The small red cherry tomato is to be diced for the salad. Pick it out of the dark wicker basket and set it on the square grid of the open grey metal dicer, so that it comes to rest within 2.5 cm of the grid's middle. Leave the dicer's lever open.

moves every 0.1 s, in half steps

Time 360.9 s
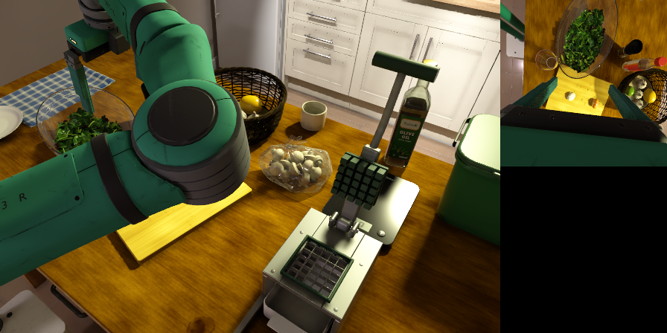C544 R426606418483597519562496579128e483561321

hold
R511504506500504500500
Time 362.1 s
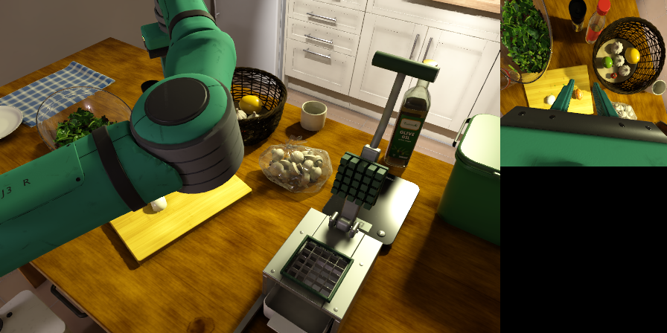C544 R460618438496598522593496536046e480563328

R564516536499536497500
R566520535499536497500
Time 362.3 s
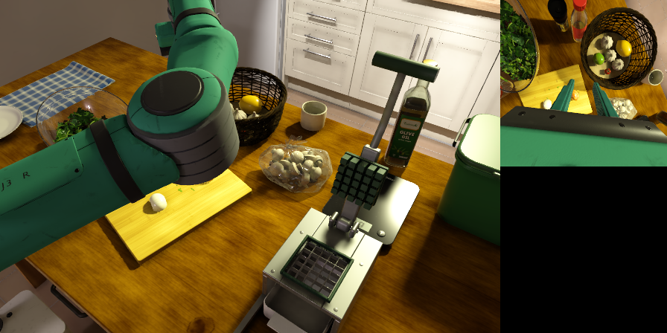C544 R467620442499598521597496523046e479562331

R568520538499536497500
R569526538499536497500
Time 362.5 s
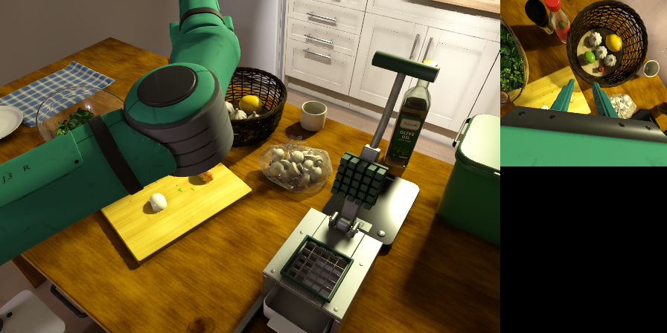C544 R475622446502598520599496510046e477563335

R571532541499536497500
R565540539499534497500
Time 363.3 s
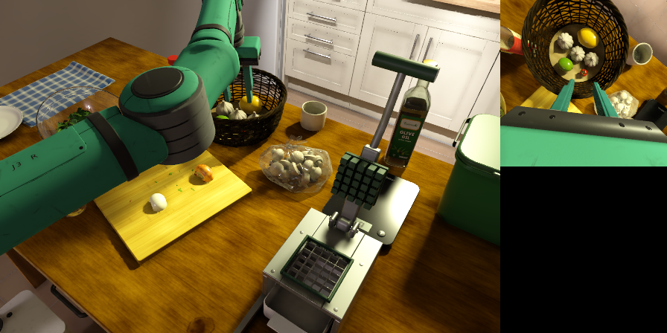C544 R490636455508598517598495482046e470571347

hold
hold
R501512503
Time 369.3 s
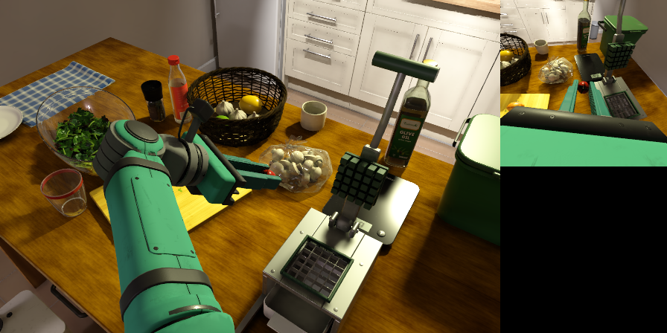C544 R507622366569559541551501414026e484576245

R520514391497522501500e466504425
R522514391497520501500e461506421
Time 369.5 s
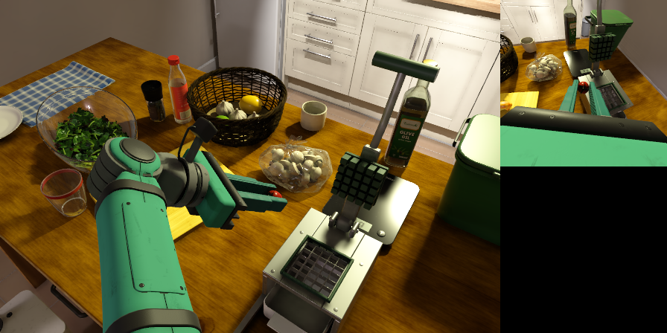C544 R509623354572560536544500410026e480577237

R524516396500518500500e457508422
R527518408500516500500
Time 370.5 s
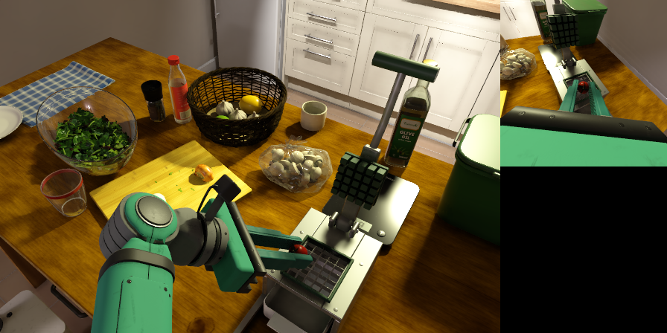C544 R518631334576560527534500406026e469583218

R509506503
R522518510e506506508
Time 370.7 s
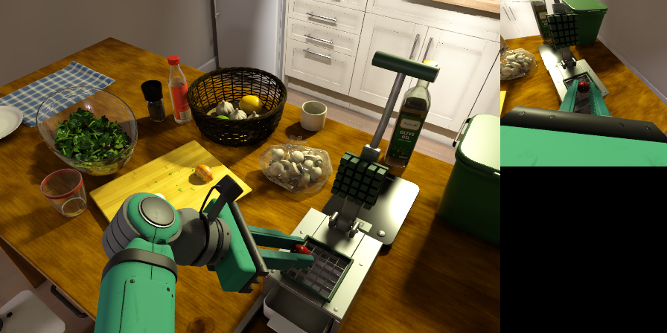C544 R519632335576560527534500406026e469583218

R532530513
R533534513
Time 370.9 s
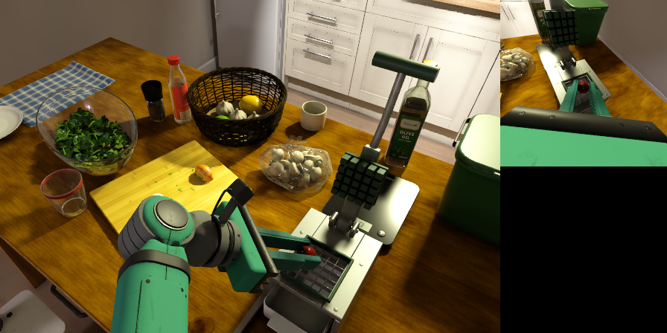C544 R523636336576560527534500406026e470584220

R530536512
R524534510
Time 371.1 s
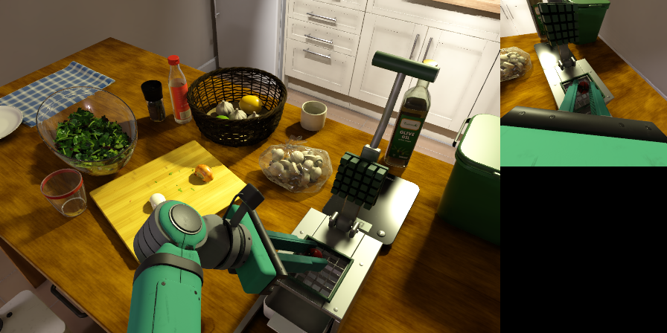C544 R526639337575560527534500406026e471588221

R519530506
R513526504e501512504
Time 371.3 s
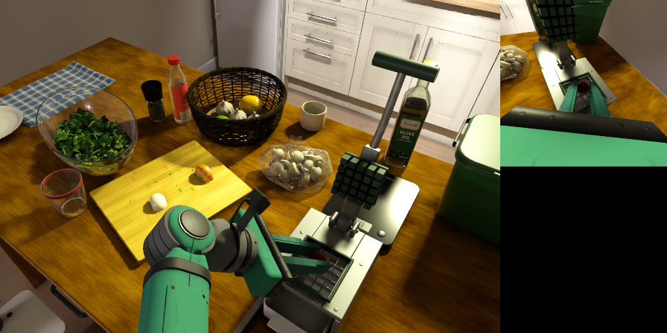C544 R528643338575560527534500406026e472591222

R508520503
R504516501
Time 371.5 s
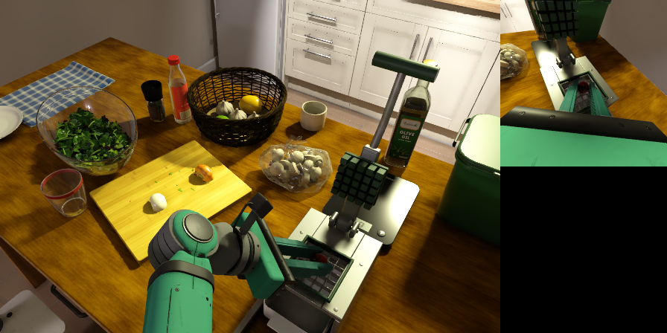C544 R528645338576560527534500406026e472591223

R500510500
R500504500
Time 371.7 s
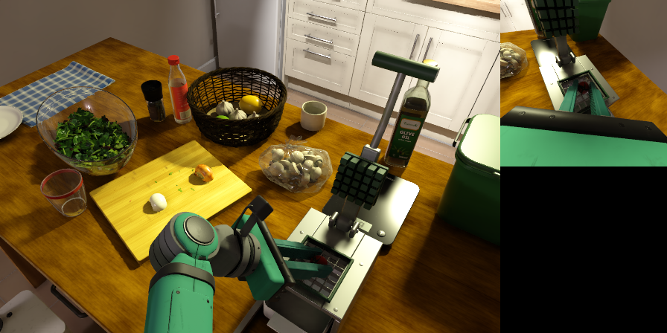C544 R528646338576560527534500406026e472592223

hold
hold
R500500500500500500524
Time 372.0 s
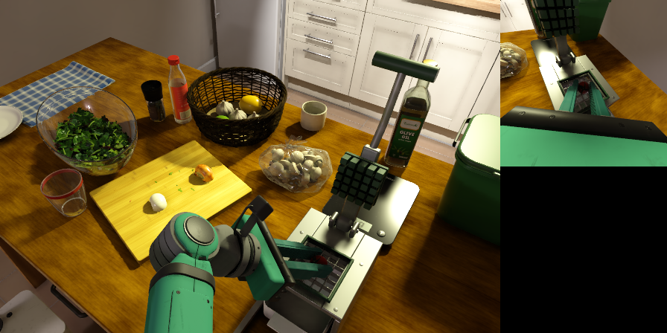C544 R528646338576560527534500406026e472592223

hold
hold
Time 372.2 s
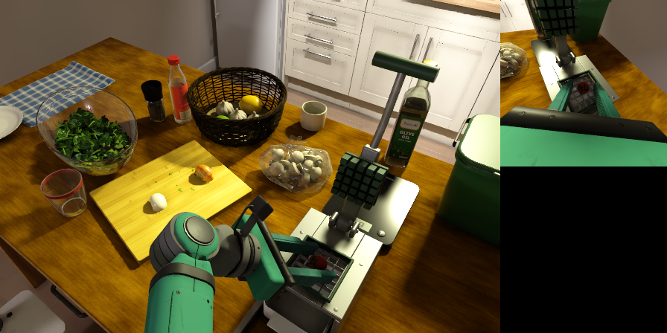C544 R528646338576560527534500406050e472592223

hold
hold
R496492499
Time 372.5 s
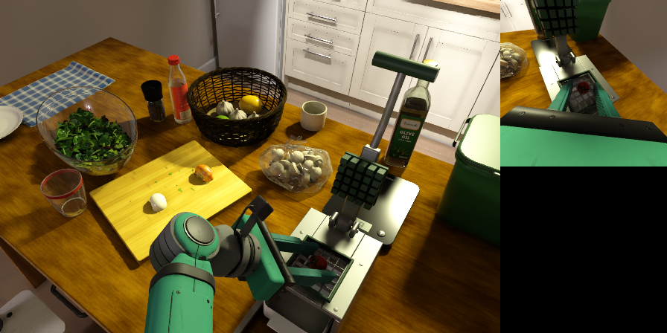C544 R528646338576560527534500406050e472592223

R491484497
R485470495
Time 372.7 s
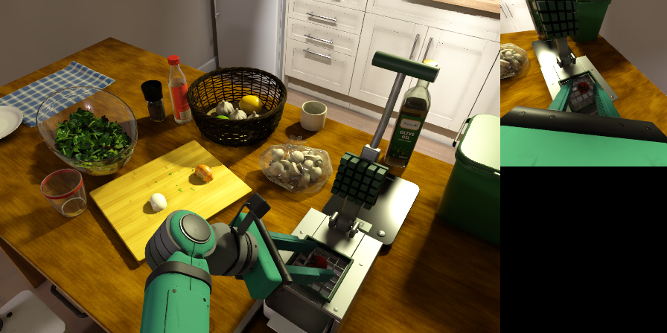C544 R527643338576560527534500406050e472592222

R481458494
R478444490e495456490
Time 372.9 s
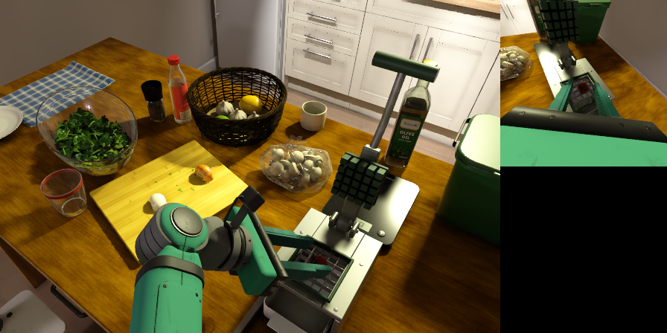C544 R525638337576560527534500406050e471589221

R474432489500500500530e492444487
R470426490e489442488
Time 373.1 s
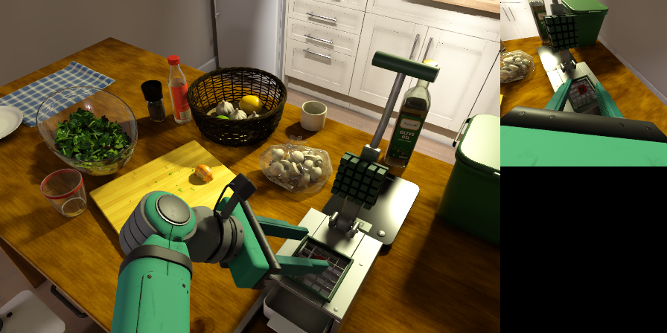C544 R522630336576559528534500406074e470583220

R472426490499500502500e489444490
R475434492e491450490
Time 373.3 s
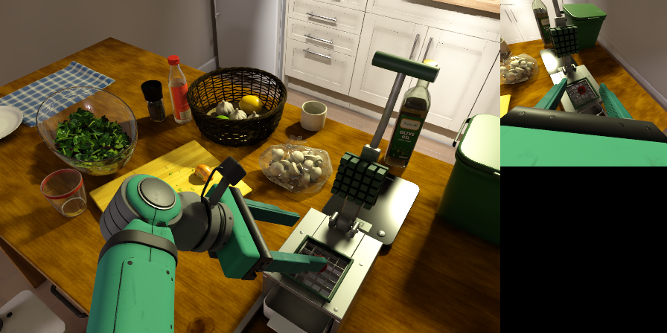C544 R519622335575560528534500406080e469577219

R482448492e490460492
R489468494e493474496
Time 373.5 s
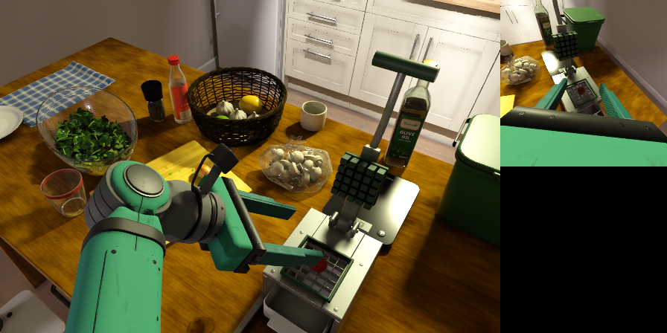C544 R517617334575560527534500406080e468573218

R496486499
hold
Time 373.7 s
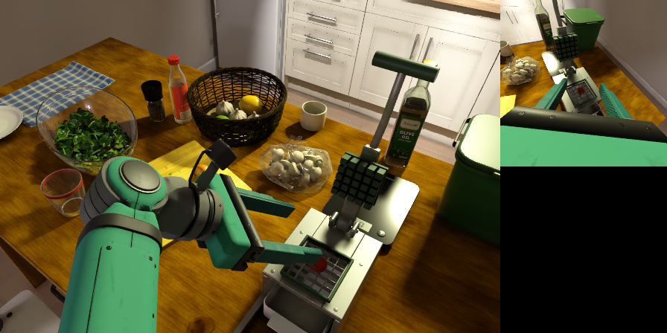C544 R516617334575560527534500406080e468571218

hold
hold
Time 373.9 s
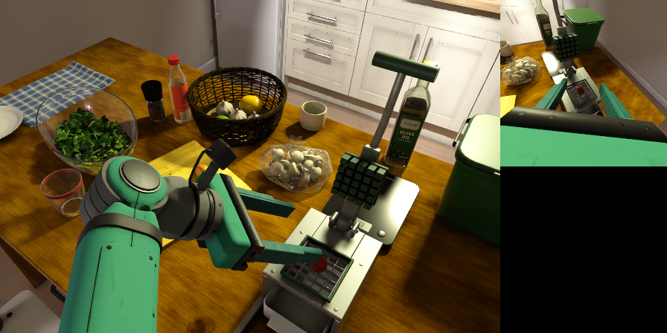C544 R517617334575560527534500406080e468571218

hold
hold
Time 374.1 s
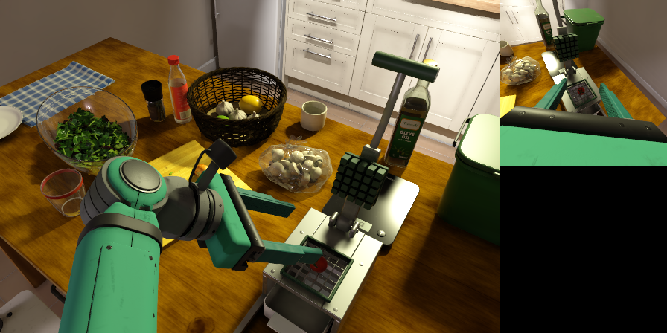C544 R517617334575560527534500406080e468571218

hold
hold
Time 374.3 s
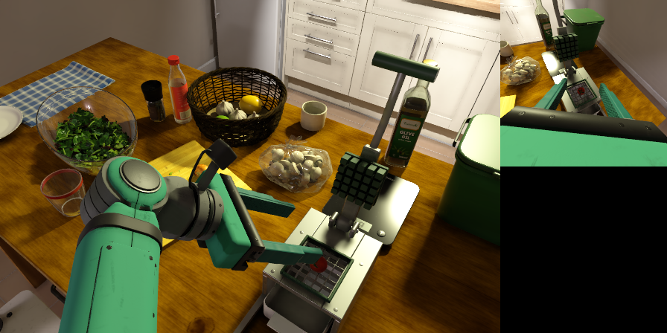C544 R517617334575560527534500406080e468571218

done
